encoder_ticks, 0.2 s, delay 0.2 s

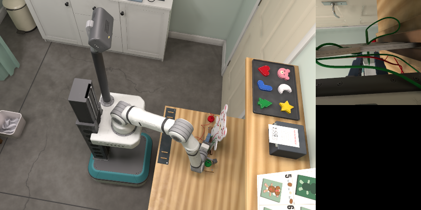R joints 25 55 104 81 83 -73, 599 -8 89, 32 93 -17, 0 -18 -98, 24. Torso joints 474. Base. Camera 239 -630 1615, 1 47 -89, 99 11 7
2330,2676,3235,2971,2992,1222,24,474,0,0,2048

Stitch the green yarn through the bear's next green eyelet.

2330,2677,3234,2971,2992,1222,18,474,0,0,2048
